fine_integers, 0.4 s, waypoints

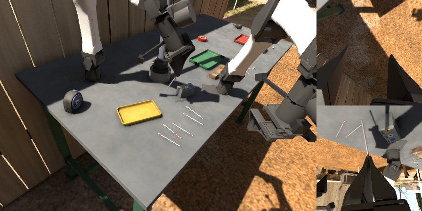R 170 56 134, 3 58 -81, -98 -14 -13, 2. L 399 295 127, -2 1 -100, -9 100 1, 75. Camera 780 -33 510, -75 4 -66, -3 99 10
16991,5634,13438,-19950,16654,5078,243,39949,29537,12678,1479,-31217,-156,7500

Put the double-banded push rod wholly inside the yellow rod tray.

21172,-15,11139,-23814,16875,1163,0,39947,29531,12675,1476,-31215,-156,7500
